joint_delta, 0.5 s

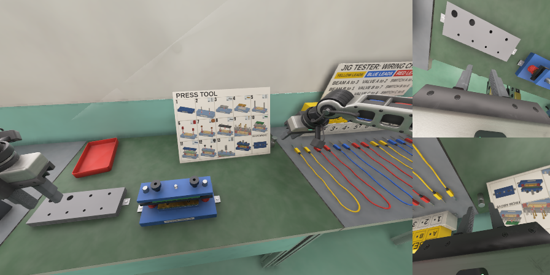R joints 102 69 -112 97 -102 55 34, 533 -382 130, 47 0 -88, 1 100 0, 33. L joints 102 85 -98 124 93 -92 -131, 331 353 157, 0 0 -100, 19 -98 0, 39. Torso joints 343. Base. Camera 125 -9 478, 78 -8 -62, -10 -99 0

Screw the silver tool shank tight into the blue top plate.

R374390549237708341111500 L499500499501499501500500 T501 B500500500
